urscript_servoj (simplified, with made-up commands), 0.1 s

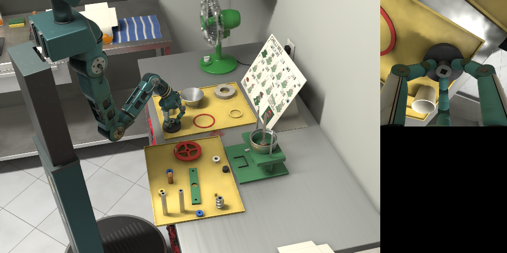R joints -17 1 119 -24 -87 -146, 416 60 45, 0 0 -100, -93 37 0, 31, tips 0 -24 152, 21 12 153, -20 12 153. Torso joints 734. Base. Camera -313 -1377 1356, 38 66 -64, 85 -53 -4
servoj([-0.3046, 0.0117, 2.0747, -0.4151, -1.5155, -2.5555])
rq_move(201)
set_thumb([0.000, -0.024, 0.152])
set_index([0.021, 0.012, 0.153])
set_middle([-0.020, 0.012, 0.153])
set_torso([0.734])
set_base([0.000, 0.000, 0.0000])

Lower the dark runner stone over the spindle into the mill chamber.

rq_move(236)
set_thumb([0.000, -0.019, 0.152])
set_index([0.017, 0.009, 0.153])
set_middle([-0.015, 0.009, 0.153])
set_base([0.000, 0.000, -0.0002])
